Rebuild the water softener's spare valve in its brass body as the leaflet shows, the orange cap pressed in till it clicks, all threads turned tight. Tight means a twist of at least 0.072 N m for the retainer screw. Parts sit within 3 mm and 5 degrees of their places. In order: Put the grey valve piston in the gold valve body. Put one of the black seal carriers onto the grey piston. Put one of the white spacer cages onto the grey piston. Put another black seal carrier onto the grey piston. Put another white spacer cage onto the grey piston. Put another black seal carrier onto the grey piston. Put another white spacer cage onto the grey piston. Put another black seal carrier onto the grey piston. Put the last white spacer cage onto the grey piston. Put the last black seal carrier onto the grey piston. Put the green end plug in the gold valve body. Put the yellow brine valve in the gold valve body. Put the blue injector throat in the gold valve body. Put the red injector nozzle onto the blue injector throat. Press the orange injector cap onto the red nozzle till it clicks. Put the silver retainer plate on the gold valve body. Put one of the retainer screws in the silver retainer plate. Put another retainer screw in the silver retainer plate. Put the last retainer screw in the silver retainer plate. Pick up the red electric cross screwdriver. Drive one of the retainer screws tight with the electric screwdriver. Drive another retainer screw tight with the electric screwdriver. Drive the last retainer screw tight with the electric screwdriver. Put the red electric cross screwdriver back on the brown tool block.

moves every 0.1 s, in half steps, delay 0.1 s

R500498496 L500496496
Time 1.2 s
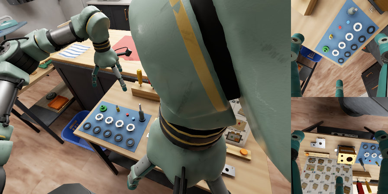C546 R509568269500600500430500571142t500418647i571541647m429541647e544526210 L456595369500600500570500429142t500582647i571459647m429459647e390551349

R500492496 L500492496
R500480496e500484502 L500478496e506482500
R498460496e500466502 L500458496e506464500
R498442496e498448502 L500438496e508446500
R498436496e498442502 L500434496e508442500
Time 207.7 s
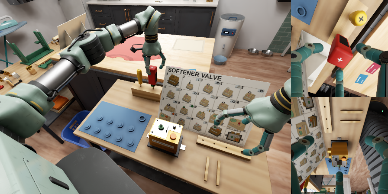C546 R564603306474596511422486439109t500437647i555532647m446531646e584549229 L500609406499600499439500579073t500545646i539478646m461478647e444555364

L494584496
L496576494
L496560496
L498542496
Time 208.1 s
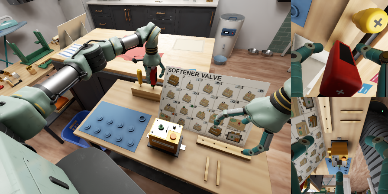C546 R564603306474596511422486439109t500437647i555532647m446531646e584549229 L500624406499600499439500579073t500545646i539478646m461478647e443564364

L498526496
L498518496
L496510496
hold
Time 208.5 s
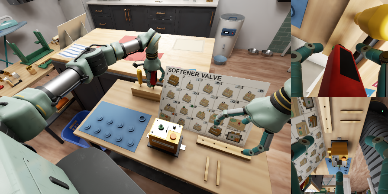C546 R564603306474596511422486439109t500437647i555532647m446531646e584549229 L500629406499600499439500579073t500545646i539478646m461478647e443568364

hold
hold
Lt500496500i497502500m504502500
Lt500495500i496503500
Lm504502500
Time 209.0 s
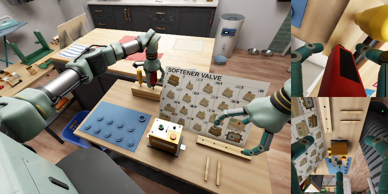C546 R564603306474596511422486439109t500437647i555532647m446531646e584549229 L500629406499600499439500579070t500543646i538478646m463479647e443568364

Lt500495500i496502500m504502500
Lt500495500i496502500m504502500
Lt500495500i496502500m504503500
Lt500495500i496502500m504503500
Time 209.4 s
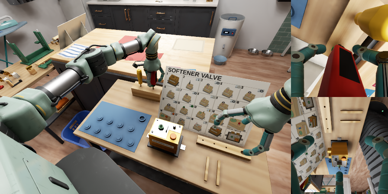C546 R564603306474596511422486439109t500437647i555532647m446531646e584549229 L500629406499600499439500579059t500537646i533481647m467481647e443568364

Lt500495500i496502500m504503500
Lt500495500i496502500m504502500
Lt500495500i496502500m504502500
Lt500501500i496502500m505502500
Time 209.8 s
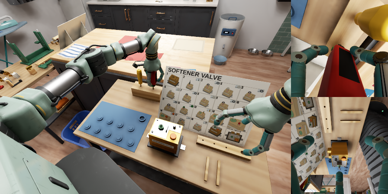C546 R564603306474596511422486439109t500437647i555532647m446531646e584549229 L500629406499600499439500579049t500532647i529483647m471484647e443568364

Lt500501500i496502500m500500499
Li496503500
Li496503500
Li496503500
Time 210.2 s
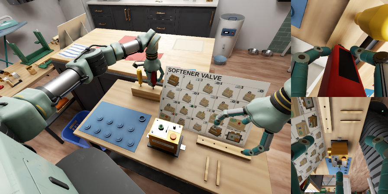C546 R564603306474596511422486439109t500437647i555532647m446531646e584549229 L500629406499600499439500579046t500533647i524486647m472484646e443568364

Lt500499500i499500500m499500501
Lt500490497i489506495m511506497
Lt500480493i478513488m523513491
L498496498t500474489i470517481m530517484
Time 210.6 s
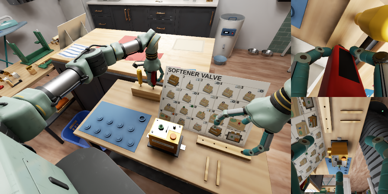C546 R564603306474596511422486439109t500437647i555532647m446531646e584549229 L500629406499600499439500579042t500531646i522487646m473484646e443568364

L498478498t500476489m528517484
L498454498i472516482
L500426498
L498410498
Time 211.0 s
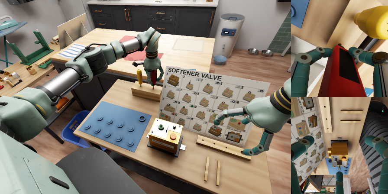C546 R564603306474596511422486439109t500437647i555532647m446531646e584549229 L500626406499600499439500579039t500529646i521488646m475484646e443567364

L498404496m527518484
L494404492
L487414477
L474428458500496500500e463474512
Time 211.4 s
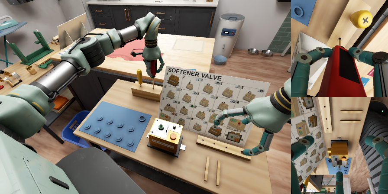C546 R564603306474596511422486439109t500437647i555532647m446531646e584549229 L500611405499600499439500579039t500529646i521488646m475484646e443558364

L458446431500492500500
L443458411500490498500
L432466392500488498500
L428468384500488500500
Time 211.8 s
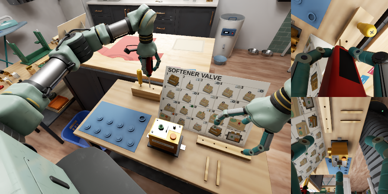C546 R564603306474596511422486439109t500437647i555532647m446531646e584549229 L493603395499600500436500577039t500529646i521488646m475484646e431555368

L431470378498488500500
L441470374498488500500
L465472372498486500500
L491472371498484502500
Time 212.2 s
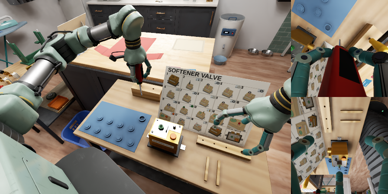C546 R564603306474596511422486439109t500437647i555532647m446531646e584549229 L482598375500600501431500572039t500529646i521488646m475484646e415556369

L529476377498484502500
L559480385498484500500
L588486397498486500500i473516483m527519484e613496486
L605490410498488500500e623494479
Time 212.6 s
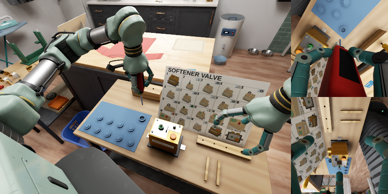C546 R564603306474596511422486439109t500437647i555532647m446531646e584549229 L487595355500600500424500565039t500529646i521488646m475484646e420556369

L615492418500488500500
L616492424500488500500
L616492426500488498500
L612492430500488498500e617486449
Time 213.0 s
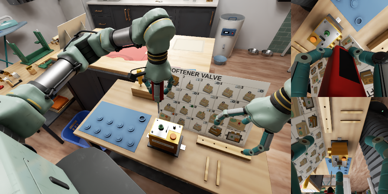C546 R564603306474596511422486439109t500437647i555532647m446531646e584549229 L507594341499600500420499560039t500529646i520488646m474484646e441555365

L598496437500490498500e601488450
L579500450500492498500e577488456
L550512467500494498500e550506471
L527522482
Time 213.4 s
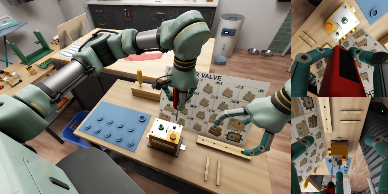C546 R565603306474596511422486439109t500437647i555532647m446531646e584549229 L523594331499600500416499555039t500529646i520488646m474484646e459553357

L508520492
hold
hold
hold
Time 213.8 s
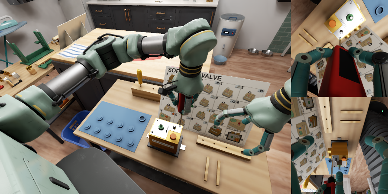C546 R564603306474596511422486439109t500437647i555532647m446531646e584549229 L526598330500600500416500554039t500529646i520488646m474484646e462555355

hold
hold
hold
L496494502
hold
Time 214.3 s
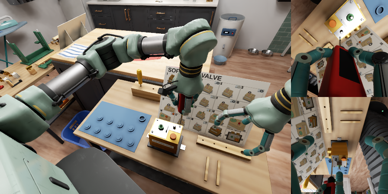C546 R564603306474596511422486439109t500437647i555532647m446531646e584549229 L526598330500600500416500554039t500529646i520488646m474484646e462555355

hold
Lm526520484
L496496500
hold
L496498500
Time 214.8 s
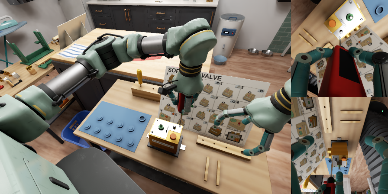C546 R564603306474596511422486439109t500437647i555532647m446531646e584549229 L526598330500600500416500554039t500529646i520488646m474485646e462555355

L496504498500500502500
L496512498498500502500
L496516496
L496518498
